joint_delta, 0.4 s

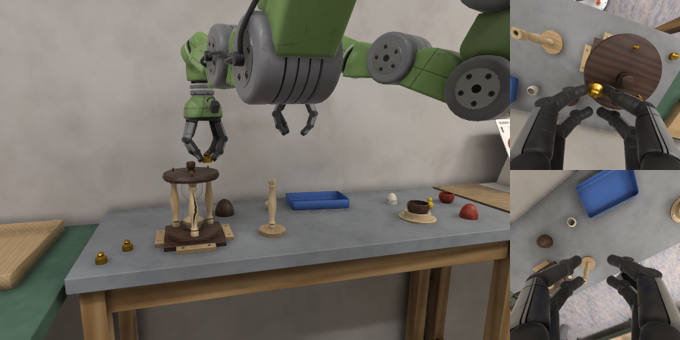R joints 0 2 97 16 115 154 -102, 543 -194 262, 0 0 -100, -80 -60 0, 37, tips 18 -27 147, 18 26 147, -18 26 147, -18 -26 147. L joints -16 35 52 20 50 -134 -33, 630 38 204, 0 0 -100, 15 99 0, 19, tips 19 18 147, 18 -18 146, -18 -10 145, -18 11 145. Torso joints 816. Base. Camera -131 440 334, 79 -58 -20, -60 -80 -1

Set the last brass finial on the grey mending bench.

R499500500500500500500501t500500500i500500500m500500500r500500500 L536467572484528460523485t500495499i499508497m500500500r500500500 B500500500
